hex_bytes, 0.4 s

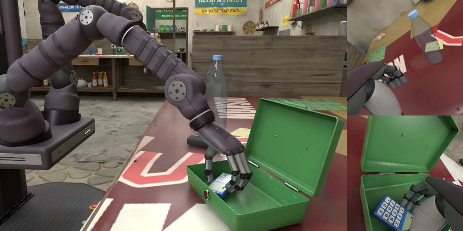R 125 321 680, 0 100 0, 87 0 -50, 45, tips 16 8 140, 21 68 141, 4 68 140, -12 68 136, -27 65 121. L -76 103 1416, 0 100 0, -100 0 -9, 96, tips 15 13 140, 21 -98 141, 4 -98 140, -12 -98 136, -27 -101 121. Camera 348, 0 22 98, 100 0 0

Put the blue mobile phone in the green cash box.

7F97FB8198008008009B380C76D80F8048638187FE84A81480882880D800800800800800800800800800285800800800800800800800800800800800800800800800
